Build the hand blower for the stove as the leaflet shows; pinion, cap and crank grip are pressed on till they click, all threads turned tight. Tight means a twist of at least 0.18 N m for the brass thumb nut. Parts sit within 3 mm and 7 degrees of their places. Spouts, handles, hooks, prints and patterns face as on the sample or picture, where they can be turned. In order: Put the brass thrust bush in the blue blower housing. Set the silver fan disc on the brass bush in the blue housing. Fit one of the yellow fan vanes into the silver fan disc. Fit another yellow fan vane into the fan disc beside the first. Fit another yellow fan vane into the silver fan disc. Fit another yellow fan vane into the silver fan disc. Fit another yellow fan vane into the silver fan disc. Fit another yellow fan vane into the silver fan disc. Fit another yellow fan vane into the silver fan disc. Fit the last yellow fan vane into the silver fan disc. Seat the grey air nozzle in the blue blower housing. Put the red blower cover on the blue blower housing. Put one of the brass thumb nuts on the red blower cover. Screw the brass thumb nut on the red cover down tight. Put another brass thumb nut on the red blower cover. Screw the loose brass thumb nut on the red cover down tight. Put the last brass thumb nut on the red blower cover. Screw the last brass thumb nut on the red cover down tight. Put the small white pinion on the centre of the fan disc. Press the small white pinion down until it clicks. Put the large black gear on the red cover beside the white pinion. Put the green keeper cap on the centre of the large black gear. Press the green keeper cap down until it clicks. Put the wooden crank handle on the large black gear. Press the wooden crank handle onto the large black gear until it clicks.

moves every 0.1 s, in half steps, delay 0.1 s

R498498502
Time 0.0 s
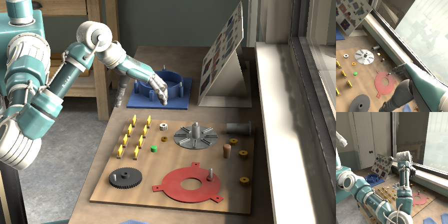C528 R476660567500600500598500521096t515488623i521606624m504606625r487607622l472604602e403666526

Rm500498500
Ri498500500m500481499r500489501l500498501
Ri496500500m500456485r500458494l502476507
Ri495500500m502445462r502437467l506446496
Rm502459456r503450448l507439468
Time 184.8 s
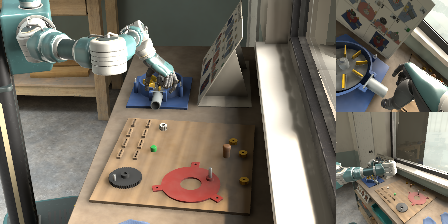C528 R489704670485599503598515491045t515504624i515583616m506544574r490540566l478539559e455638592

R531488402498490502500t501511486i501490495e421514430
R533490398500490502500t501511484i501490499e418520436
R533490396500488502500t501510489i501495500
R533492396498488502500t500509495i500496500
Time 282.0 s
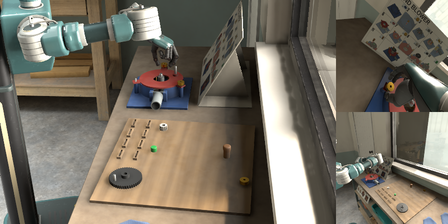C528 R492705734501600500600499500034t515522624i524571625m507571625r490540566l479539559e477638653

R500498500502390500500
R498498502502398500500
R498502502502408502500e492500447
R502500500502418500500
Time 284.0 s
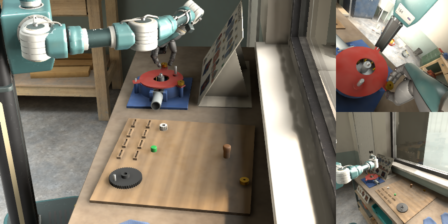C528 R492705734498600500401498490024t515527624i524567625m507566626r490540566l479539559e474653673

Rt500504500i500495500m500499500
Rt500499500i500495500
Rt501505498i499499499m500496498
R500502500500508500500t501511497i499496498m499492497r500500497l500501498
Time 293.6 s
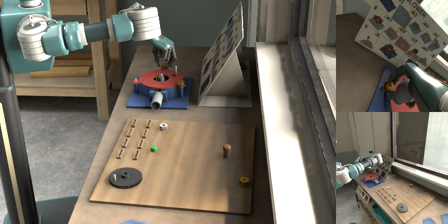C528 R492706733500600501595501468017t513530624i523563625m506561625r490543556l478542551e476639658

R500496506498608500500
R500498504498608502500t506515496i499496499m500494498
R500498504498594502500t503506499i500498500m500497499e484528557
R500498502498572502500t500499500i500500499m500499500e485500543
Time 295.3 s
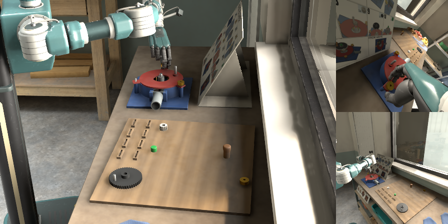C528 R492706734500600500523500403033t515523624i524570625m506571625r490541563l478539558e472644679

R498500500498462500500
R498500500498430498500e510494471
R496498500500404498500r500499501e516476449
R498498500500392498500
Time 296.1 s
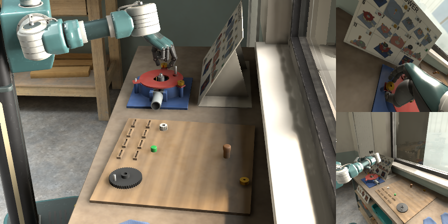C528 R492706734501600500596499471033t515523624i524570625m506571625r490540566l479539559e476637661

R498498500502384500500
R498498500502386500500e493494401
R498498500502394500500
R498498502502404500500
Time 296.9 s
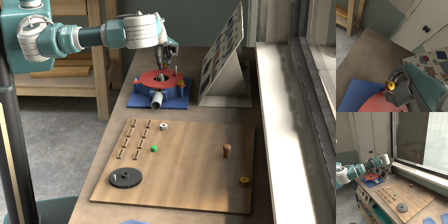C528 R491706733500600500541500591033t515523624i524570625m506571625r490540566l479539559e475636631

R502500502500430500500
R500500504500430500500
R496502502502426500500
R498500500502412500500e509554545
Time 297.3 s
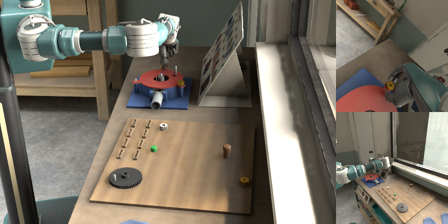C528 R492706733499600500494500600033t515523624i524570625m506571625r490540566l479539559e476643632

R498500500502398498500
R498498504502388498500e509530601
R498500504500384498500
R498498504500382498500e495502632
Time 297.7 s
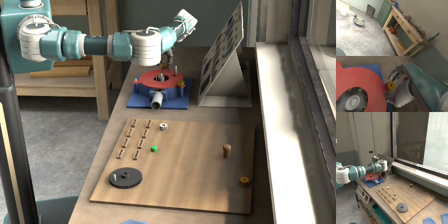C528 R492706733499600501433499574033t515523624i524570625m506571625r490540566l479539559e477653644

R496500502500384498500t500501500m500499500
R498498502498404498500t500504500i500497500m500496500
R498500500498428498500
R498498500498458498500t500504500i500497500m500496500
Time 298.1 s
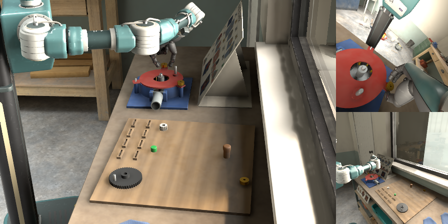C528 R492706734498600501400498506031t515524624i524570625m506569625r490540566l479539559e475653668

Rt500503500i500497500m500496500
Rt500503500i500497500m500496500
Rt500498500i500497500m500496500
R498500500i500497500m500496500
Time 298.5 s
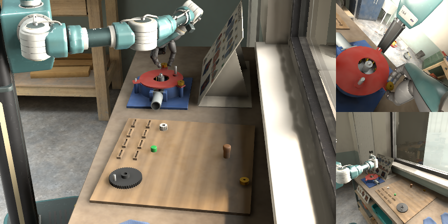C528 R492706733499600500401499487023t515527624i524566625m506564625r490540566l479539559e474653673

Ri500497500m500501500
R500500500i500497500
R502502500i500496501
Rt501503500i499500500m500498500
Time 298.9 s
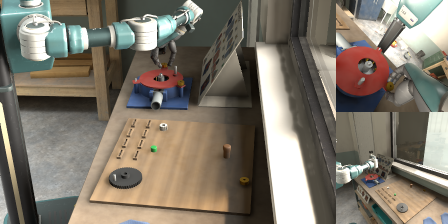C528 R492706733499600500401499487024t515525624i524563625m506564625r490540566l479539559e474653673

Rt501510498i499497498m500494498r500501498l500500499
Rt502516496i498493497m500491497r500500497l501500497
Rt501515496m500491497r500500497
R498498502500512498500i499492498m500490497r500500497l501501497e503494490
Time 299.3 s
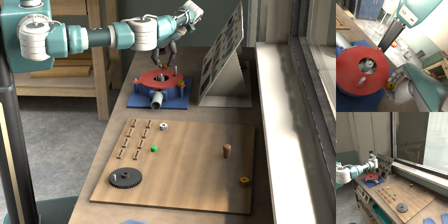C528 R492706733499600499401499487018t515530623i524563625m506564625r490540564l479539558e474653673

R498498502500540498500r500500497
R498498500500570498500r500500497l500500498
R498500500500592498500r500500497l500500498e519504405
R498500500498604498500l500500498
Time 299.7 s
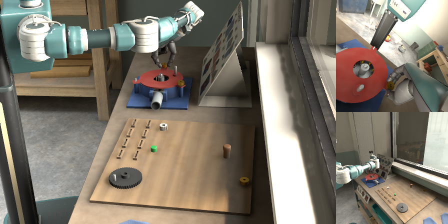C528 R492706733500600499401500512017t516530624i524562625m507563626r490540561l479540555e476653666

R500498500500610500500r500501497l500501498
R500500500500610500500e500488390
R500500500500610500500
R500498500500604500500m499491496r500501499l500501499
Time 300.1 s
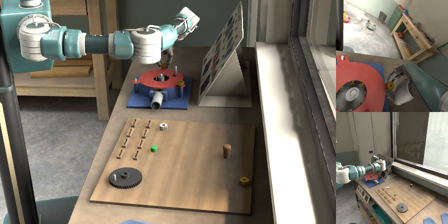C528 R492707733500600499435501576017t516530624i524562625m507563626r490541557l478541552e477652644

R500498500502594500500e490438443
R500498500502584500500
R500498500500576500500r500501499e489414489
R500498502500570500500
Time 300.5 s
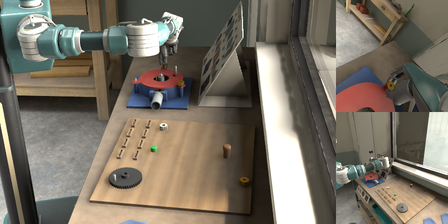C528 R492706733500600499495501600017t516530624i524562625m506563625r490542557l478542551e476640633

R498498500500566500500e491438515
R498498500498566500500e498482506
R498500500498572500500e508536503
R500498502500580500500e513564509
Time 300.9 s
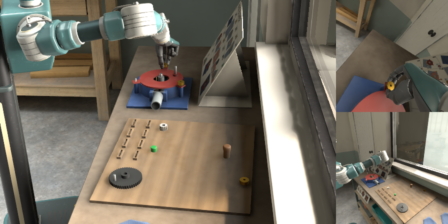C528 R492706733499600499541501591017t516530624i524562625m506563625r490542556l478542551e474629634

R500498500500592500500
R500498502498600500500
R498498502498606498500
R500498502498608498500e504506592
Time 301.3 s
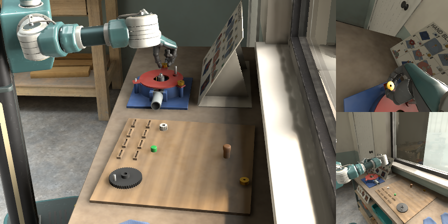C528 R492706734499600500587501550017t516530624i524562625m506563625r490542556l478542551e476638640

R500498500498608500500
R498498500498608502500e493502598
R498498500498608502500e487500597
R498498502496608500500
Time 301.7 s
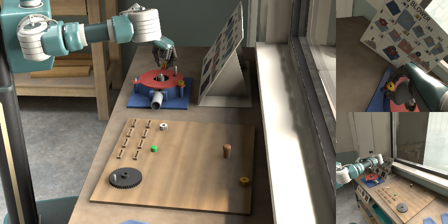C528 R492706734499600501597501477017t515529624i524561625m506562625r490542556l478542551e477639658

R498498502498608500500
R498498500498606500500i499496499m500493498r499501500
R498498500498592500500t501506498i500498499m500497499r500501500e484526551
R498498502498570500500t501500500i500501500m500500499r500499500e485502541
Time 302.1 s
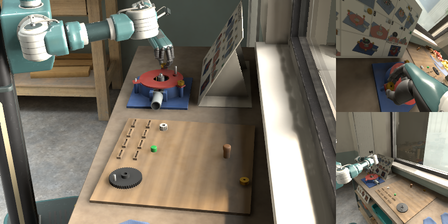C528 R492706734500600501555501416018t515529624i524561625m506563625r490542556l478542551e474644674

R498498502500542500500t501499500m500500499r500499500
Rt501498500i500501500m500501499
R498500500502504500500t500497500i500502500m500501500
Rt500496500i500504500m500502500
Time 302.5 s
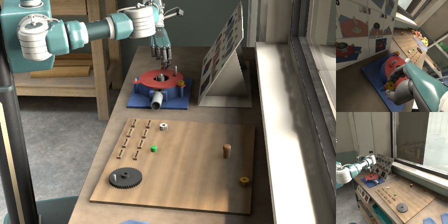C528 R492706734500600500523500403021t515528624i524563625m506566625r490542556l478542551e472645680

R498500500500500500500t500496500i500508500m500505500r500500503l500499501
Ri500506500r500499504l501498505
R498500500500496500500r500499507l500499504
R498500500498470498500l500499503
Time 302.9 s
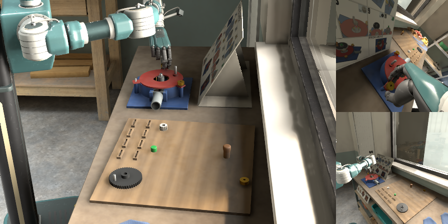C528 R492706734500600501523500403031t515524624i524570625m507570625r490541559l478540553e472645679

R498500500498440498500r500499504l500500502e508492474
R496498500498410498500r500500502
R496498498500394498500r500500502l501500502e516464437
R498496498500386500500
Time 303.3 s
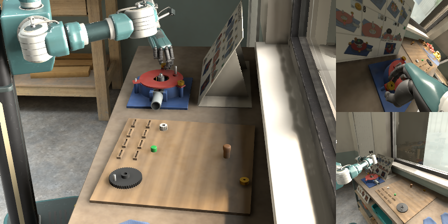C528 R492706734501600499557499418033t515523624i524570625m507571625r490540564l478540557e473643675

R496500498500384500500l500500502
R496502500502384500500
R498500500502384500500
R498498500502384500500l501499501e501494392
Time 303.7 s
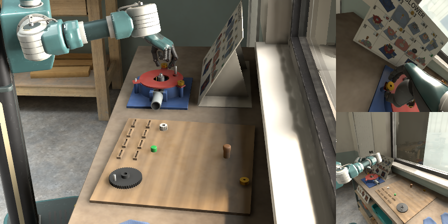C528 R492706734501600500599499485033t515523624i524570625m507571625r490540566l478540559e476637658

R498498500502384500500
R498498500502392500500e492498411
R500500500502402500500
R500500502502412500500
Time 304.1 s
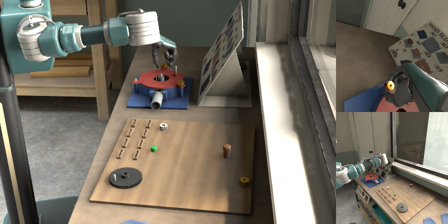C528 R492706733500600500579500561033t515523624i524570625m507571625r490540566l479539560e476636638

R502500502502422500500
R502498502502428500500
R502498500502432500500e501522490
R502500500502432500500e504534500
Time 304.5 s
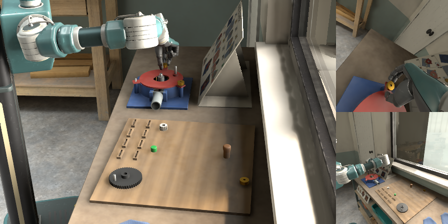C528 R492706733500600500533500594033t515523624i524570625m507571625r490540566l479539560e475636631

R500500502502430500500
R498500504502428500500
R496500502500416500500e509556539
R498500500500402498500
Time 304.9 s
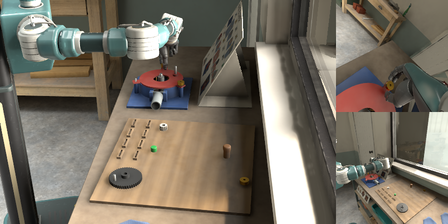C528 R492706733499600501485499599033t515523624i524570625m507571625r490540566l479539560e476646632

R498498504502390498500
R498500504502384500500e502524610
R498500502500382500500
R498500502500382498500t500499500
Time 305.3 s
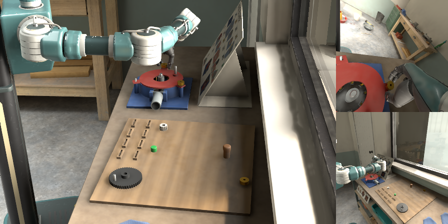C528 R492707733499600501423498563033t515523624i524570625m507571625r490540566l479539560e477654649

R496500502500398498500t500503500i500496500m500495500e482494615
R496498502498420498500
R498498500498450498500i500496500m500495500
R498500500498476498500t500503500i500496500m500495500
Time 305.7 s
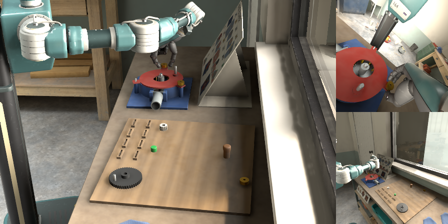C528 R492706734498600500400498498027t515525624i524568625m507567625r490540566l479539560e475653670

R500500498i500496500m500495500
Rt500503500i500496500m500495500
Rt500503501i500501500m500501500
hold
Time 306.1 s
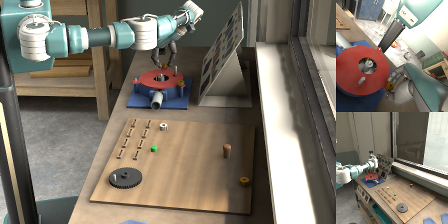C528 R492706733499600500401498487021t515528624i524564625m507563626r490540566l479539560e474652674

R500500500500510498500t500502500i499497500m500496499
R498500500500536498500t500507497i499493498m500491497r500500498l500500498
R498500498500564498500t501513495i498490497m499488496r500500497e517500435
R498500498498588498500t501515495i498490497l501500497
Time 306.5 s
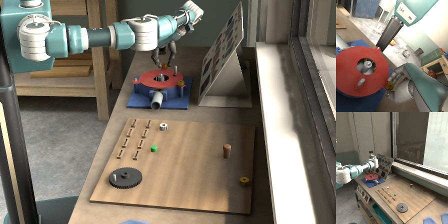C528 R492706734500600500400500497019t515530624i524564626m507563626r490540565l479539559e475653671

R500498498498602498500t502515496r500500497
R500498498500608500500r500500497l501501497e508498384
R500498498500610500500
R498498500500610500500r500500497l500500498
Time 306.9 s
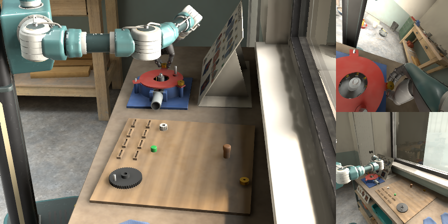C528 R492707733500600499419501559017t514530624i524563625m506562625r490540562l479539556e477653651

R498498500500606500500l500500498e492464417
R498498500502596500500r500501497l500500498e490442439
R498498500502586500500e490422467
R498498500500578500500l500501498
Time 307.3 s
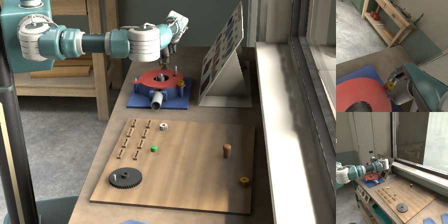C528 R492707733500600499478501598017t514530624i524563625m506561625r490540559l479540553e476645634

R498498500500570500500
R498498500500566500500r499501499e491438515
R496498500498564500500e497478512
R496500502498572500500m500492497l500501499e506526500
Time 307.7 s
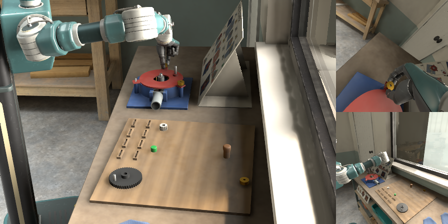C528 R492706733500600500529500596017t515530624i524563625m506561625r490541557l479541551e474630634

R498498502500580500500t502513496m500493497r500501499e512560503
R498498502500588500500t503515495m500492497
R498498502498598500500r500501499
R498498504498606500500t502512497i499492498m500494498
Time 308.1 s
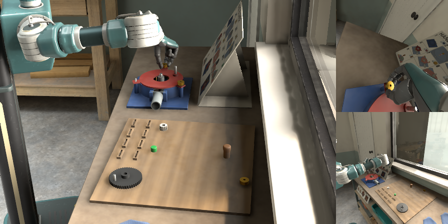C528 R492706733499600500574501567017t515530624i524563625m506561625r490542556l478541551e476637636

R498498504498608500500t501511497i499493498m500495498
R498498502498608500500t502513496i499493498m500494498
R498498502498608500500t502516495i499492497e495506596
R498498502498608500500t503517495i499492498e490504594
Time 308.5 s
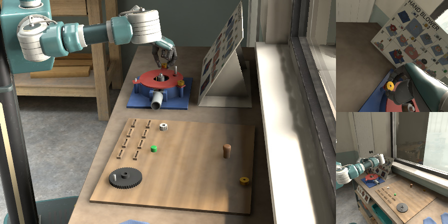C528 R492706733500600501600500499018t514529624i524562625m506561625r490543556l478542550e477639653

R498498504498608502500m500493497e486510587
R498498504498608502500
R500498504500608502500
R500498502500596500500t502509498i499496499m500496499e484528555
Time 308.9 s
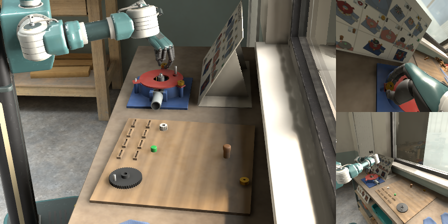C528 R492706733500600500572500431017t513529624i524562625m506561626r490543556l478542550e475642670

R498500502500576500500t501500500i500501500m500499500e485506543
R500498502500550502500t501499500m500501500
R500498502500524502500t501498500i500502500m500501500
Rt501498500i500502500m500501499
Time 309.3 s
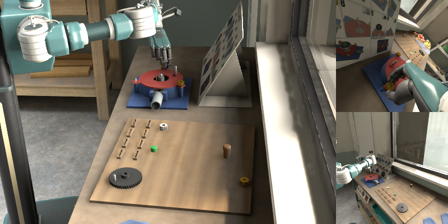C528 R492706733501600500526500403020t512528624i524563626m506563626r490543556l478542550e472645679

Rt501498500i500503500m500502499
Rt501494500i500507500m500508499r500499504l501498502
Rt501496500m500509499r500499503l500498505
Rt501498500m500505500r500498507l500499504
